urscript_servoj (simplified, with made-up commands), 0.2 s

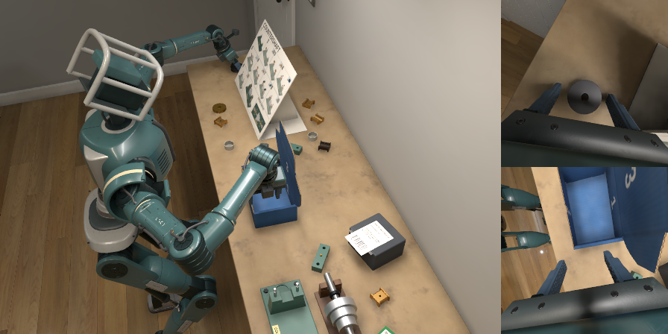R joints 122 66 -104 111 -62 88 -44, 399 -253 160, 0 26 -97, 100 0 0, 70. L joints 84 75 -89 52 -84 61 -9, 497 682 15, 40 10 -91, 26 -97 0, 84. Torso joints 322. Base. Camera 221 -1186 1203, 11 71 -69, 97 -22 -7
right: servoj([2.1226, 1.1461, -1.8221, 1.9403, -1.0887, 1.5384, -0.7732])
right: rq_move(93)
left: servoj([1.4712, 1.3175, -1.5527, 0.9142, -1.4719, 1.0728, -0.1644])
left: rq_move(60)
set_torso([0.322])
set_base([0.000, 0.000, 0.0000])

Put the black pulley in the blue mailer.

sync()
